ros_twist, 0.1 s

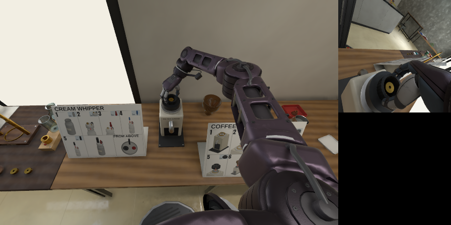R 559 -216 272, 0 0 -100, -18 98 0, 51, tips 13 8 105, 20 72 106, 5 71 105, -8 34 54, -18 33 49. Base. Head -22 51. Camera 122 -31 750, 58 -23 -78, -37 -93 0

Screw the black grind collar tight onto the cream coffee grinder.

twist: {linear: {x: 0.000, y: 0.004, z: 0.001}, angular: {x: 0.01, y: 0.01, z: -0.53}}
gripper: {position: 0.035}
thumb: {thumb_x: 0.000, thumb_y: 0.018, thumb_z: -0.010}
index: {index_x: -0.010, index_y: -0.013, index_z: -0.009}
middle: {middle_x: 0.000, middle_y: -0.023, middle_z: 0.000}
ring: {ring_x: 0.000, ring_y: 0.000, ring_z: 0.000}
little: {little_x: 0.000, little_y: 0.010, little_z: -0.007}
cmd_vel: {linear: {x: 0.000, y: 0.000}, angular: {z: 0.00}}
head: {pan: 0.00, tilt: 0.00}
